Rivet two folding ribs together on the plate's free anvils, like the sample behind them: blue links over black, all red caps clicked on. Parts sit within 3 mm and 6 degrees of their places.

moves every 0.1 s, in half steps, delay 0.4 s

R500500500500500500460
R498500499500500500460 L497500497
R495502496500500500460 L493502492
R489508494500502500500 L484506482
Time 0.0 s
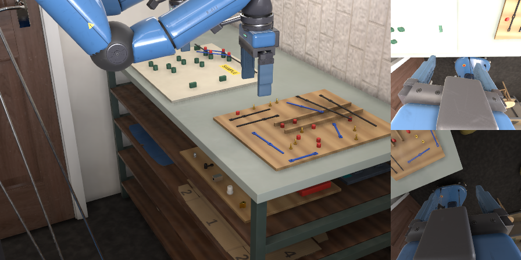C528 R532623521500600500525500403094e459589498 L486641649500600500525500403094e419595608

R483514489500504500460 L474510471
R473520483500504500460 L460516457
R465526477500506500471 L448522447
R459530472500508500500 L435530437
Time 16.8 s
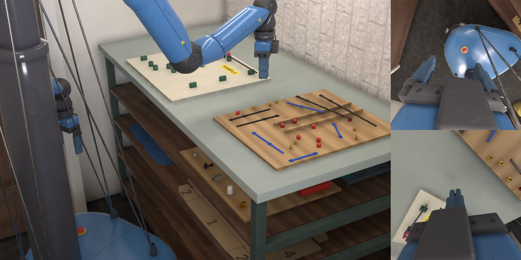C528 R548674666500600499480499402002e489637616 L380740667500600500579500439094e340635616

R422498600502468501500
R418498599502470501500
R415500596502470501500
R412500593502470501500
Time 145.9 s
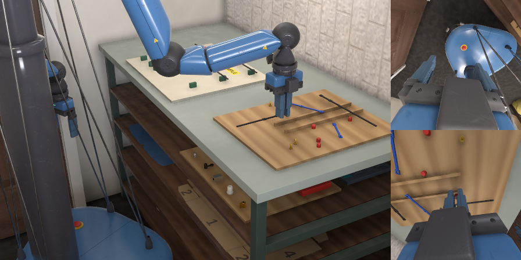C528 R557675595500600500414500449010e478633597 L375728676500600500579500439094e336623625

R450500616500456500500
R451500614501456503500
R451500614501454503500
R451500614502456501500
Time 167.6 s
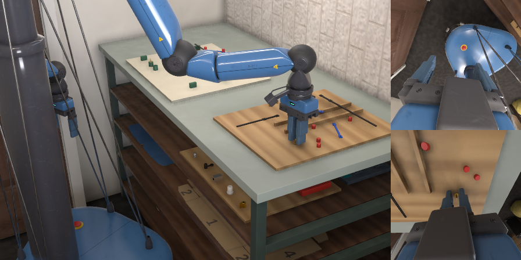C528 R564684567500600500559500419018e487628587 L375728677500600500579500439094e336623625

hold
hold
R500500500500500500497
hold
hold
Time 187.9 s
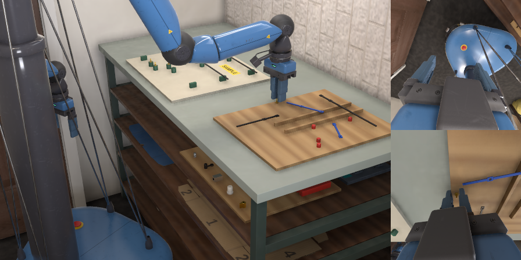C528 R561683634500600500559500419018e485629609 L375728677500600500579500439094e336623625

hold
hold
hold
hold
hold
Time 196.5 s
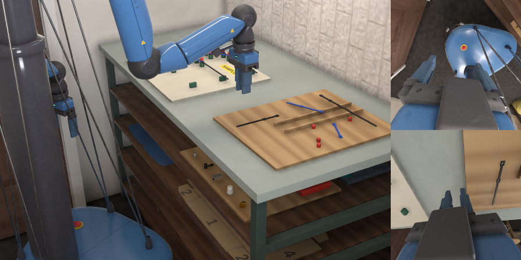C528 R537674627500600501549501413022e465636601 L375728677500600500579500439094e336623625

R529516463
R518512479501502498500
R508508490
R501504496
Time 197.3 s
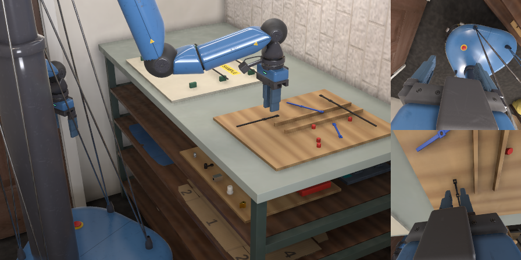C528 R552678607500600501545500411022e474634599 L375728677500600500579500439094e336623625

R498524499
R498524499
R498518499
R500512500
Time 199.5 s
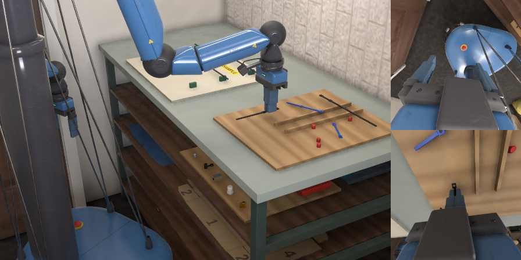C528 R551677609501600500544500410004e473634599 L375728677500600500579500439094e336623625

R433498593500534500500
R427498602502538501500
R422498605502540501500
R420498604502542501500
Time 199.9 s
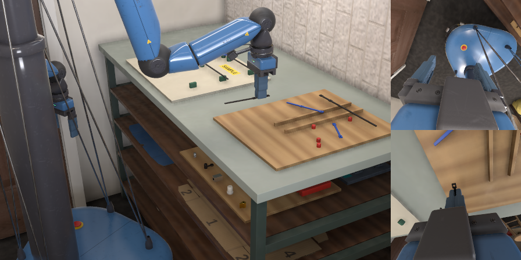C528 R542673622500600499528499404004e467635602 L375728677500600500579500439094e336623625

R419498603502542501500
R417498601501540503500
R417496601501540503500
R417494603502540501500
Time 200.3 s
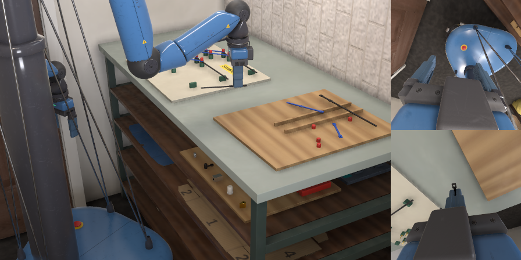C528 R525672645501600499498499400004e460636603 L375728677500600500579500439094e336623625

R415494602502540501500
R412494599502540501500
R410494596502540501500
R410492596502540501500
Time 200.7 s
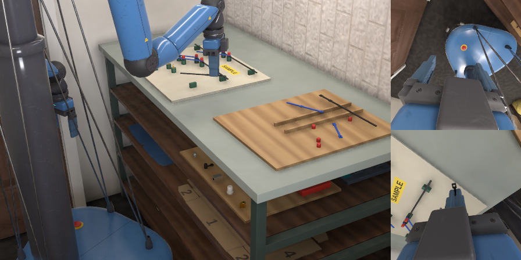C528 R507671667501600499468499405004e459636608 L375728677500600500579500439094e336623625

R410492596502542501500
R408492596502542501500
R412490591501538503500
R417490582501534503500
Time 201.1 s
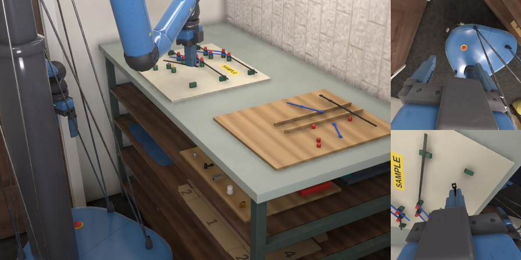C528 R487670688501600499441500419004e458634617 L375728677500600500579500439094e336623625

R428492569502530501500
R440494558502526501500
R453494545502520501500
R464494532500514500500
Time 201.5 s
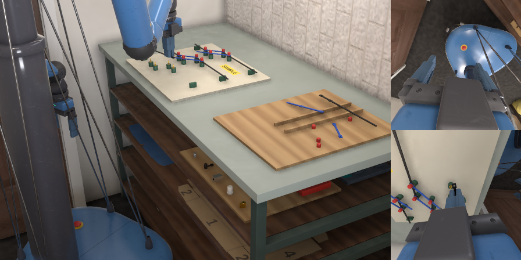C528 R468668707500600499420500440004e455630631 L375728677500600500579500439094e336623625

R478496520500510500500
R490498509
hold
R500500500
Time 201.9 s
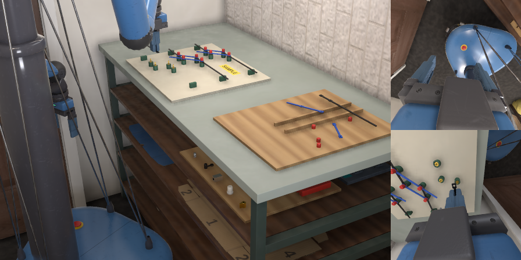C528 R457667717500600500412500453004e452626640 L375728677500600500579500439094e336623625

hold
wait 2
R500510500e500510500 L500510500e500510500
R500526500e500526500 L500526500e500526500
R500536500e500538500 L500536500e500538500
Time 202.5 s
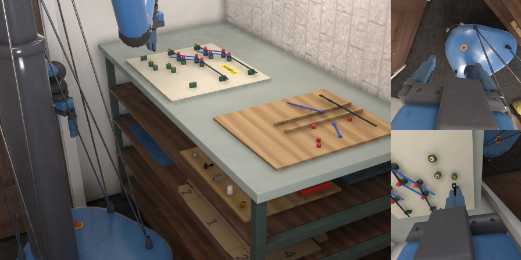C528 R455667719500600500411500455004e452625641 L375728677500600500579500439094e336623625

R500534500e500538500 L500534500e498536499
R500522500e500526500 L500522500e498524499
hold
hold
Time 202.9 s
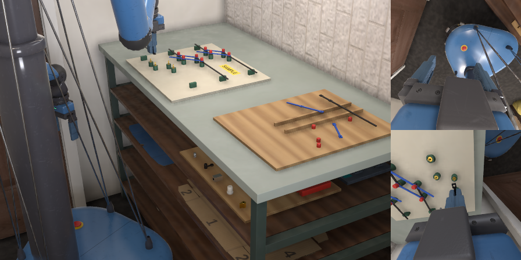C528 R455672719500600500411500455004e452630641 L375734677500600500579500439094e336628625

hold
hold
R500508500
R502514501
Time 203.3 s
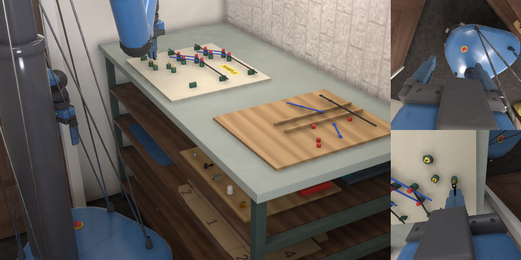C528 R455675719500600500411500455004e452633641 L375736677500600500579500439094e335631625

R502514501
R500510500
R500510500
R500510500
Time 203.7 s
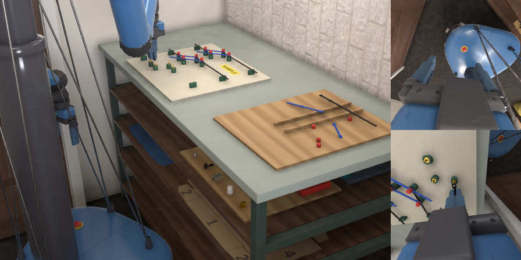C528 R456676719500600500411500455004e452634641 L375736677500600500579500439094e336631625

R500510500
R500510500
R500510500
R500506500
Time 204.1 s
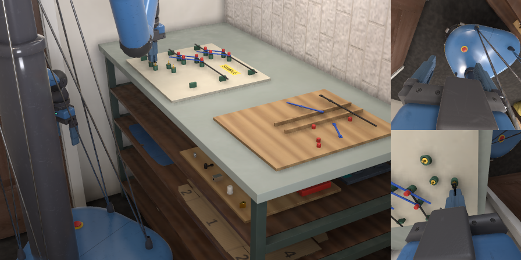C528 R456679719500600500411500455004e452634640 L375736677500600500579500439094e336631625

R500502500
hold
hold
R500502500500500500510
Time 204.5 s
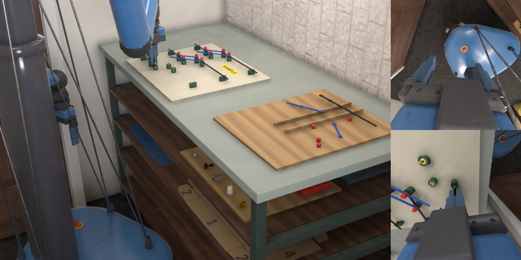C528 R456681719500600500411500455004e452634640 L375736677500600500579500439094e336631625

R500502500500500500509
hold
hold
hold
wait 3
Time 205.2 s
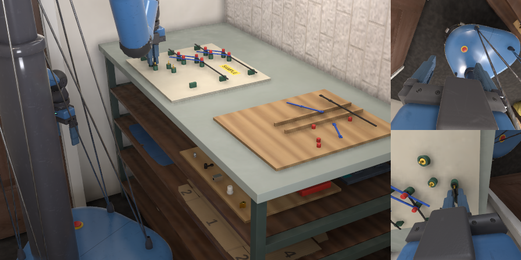C528 R456681719500600500411500455013e452634640 L375736677500600500579500439094e336631625

R500490500500500500509
R500482500
R505476497
R515474492
R533478484
R550484477
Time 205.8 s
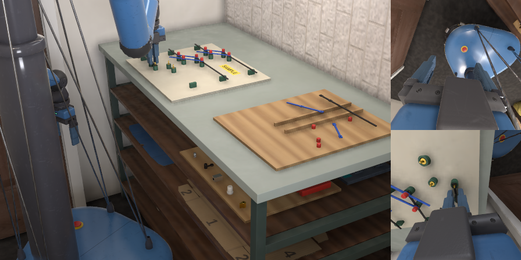C528 R456679719500600500411500455013e452634640 L375736677500600500579500439094e336631625

R570492467
R591498457
R606500447
R615500442
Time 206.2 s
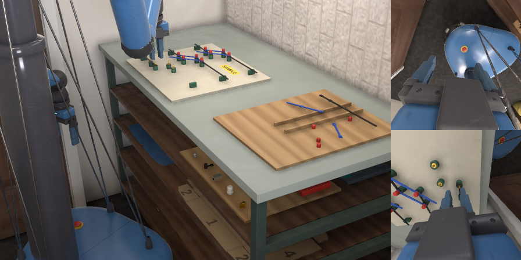C528 R462674716500600500411500455022e454635639 L375736677500600500579500439094e336631625

R618500439
R619500437
R619500437
R619500437
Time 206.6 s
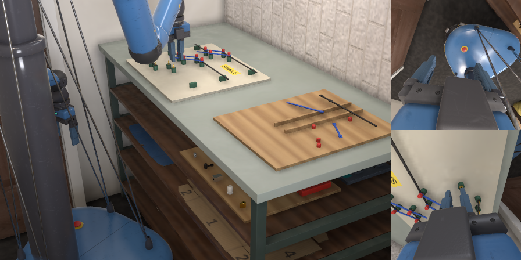C528 R485674705500600500411500455022e461637632 L375736677500600500579500439094e336631625

R617500434
R615498433
R616498432
R615500429
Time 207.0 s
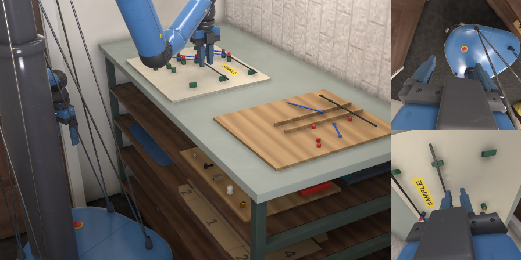C528 R511674691500600500411500455022e469638626 L375736677500600500579500439094e336631625

R615500429
R615500429
R614498427
R612498426
